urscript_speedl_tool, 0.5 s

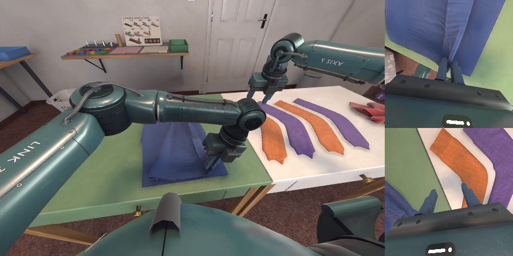R 267 284 468, 1 97 26, 100 -1 -2, 59. L 58 377 227, -34 94 -6, 92 34 19, 11. Base. Head -9 43. Camera 552, 0 68 73, 100 0 0

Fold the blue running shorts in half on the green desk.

speedl(in_tool([0.000, 0.000, 0.000, 0.00, 0.00, 0.00]), a=5) # right
rq_move(118) # right
speedl(in_tool([-0.002, 0.009, 0.012, 0.05, -0.01, 0.00]), a=5) # left
rq_move(242) # left
set_base([0.000, 0.000, 0.000])
set_head([0.00, 0.00])
